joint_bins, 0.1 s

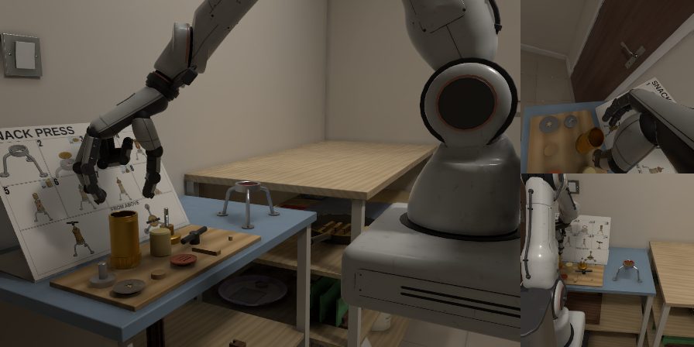R joints -1 17 112 39 37 -91, 625 109 154, 0 -2 -100, 72 69 -1, 64, tips 21 24 177, 34 109 178, 9 109 178, -14 57 94, -30 55 85. Torso joints 508. Base. Camera 14 710 324, 47 -87 -17, -88 -47 0

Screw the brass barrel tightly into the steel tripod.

127 128 128 129 127 126 119 128 128 128 128 128 128 128 128 128 128 128 128 128 128 128 128 128 128 128
